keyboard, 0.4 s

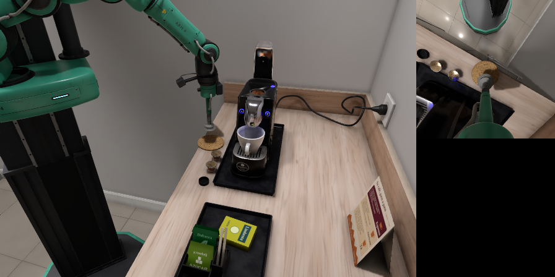R -11 517 859, 1 100 -1, -31 1 95, 40. Camera 583, -2 55 84, 100 3 0

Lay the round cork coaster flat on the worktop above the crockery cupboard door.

> d1 f20 s1
